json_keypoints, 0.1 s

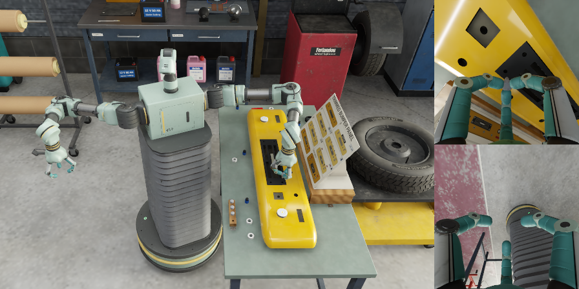R 60 -560 128, 0 0 -100, -61 79 0, 54, tips 0 -35 136, 30 17 136, -30 17 136. L 453 396 114, 0 0 -100, -60 -80 0, 12, tips 0 15 132, 12 -7 132, -11 -7 132. Base. Camera 1492 -407 1382, -70 31 -65, 39 92 2
{"right": {"points": [60.9, -559.6, 247.9, 83.1, -589.4, 127.9, 37.8, -530.8, 127.9], "thumb": [0.0, -35.3, 136.2], "index": [30.4, 17.2, 135.8], "middle": [-30.2, 17.3, 135.6]}, "left": {"points": [453.7, 395.8, 234.2, 443.8, 383.4, 114.1, 462.9, 409.0, 114.2], "thumb": [0.0, 14.7, 132.0], "index": [12.0, -7.1, 132.3], "middle": [-11.1, -7.2, 132.2]}, "base": [0.0, 0.0, 0.000]}

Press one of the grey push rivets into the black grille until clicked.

{"right": {"points": [60.7, -559.6, 248.0, 83.1, -589.4, 128.0, 37.5, -530.5, 128.0], "thumb": [0.0, -36.0, 136.2], "index": [30.4, 16.7, 136.0], "middle": [-30.6, 16.8, 135.7]}, "left": {"points": [454.1, 395.5, 229.8, 445.2, 384.5, 109.8, 462.5, 407.6, 109.8], "thumb": [0.0, -4.8, 116.0], "index": [-14.0, 8.1, 104.3], "middle": [14.4, 8.0, 104.2]}}
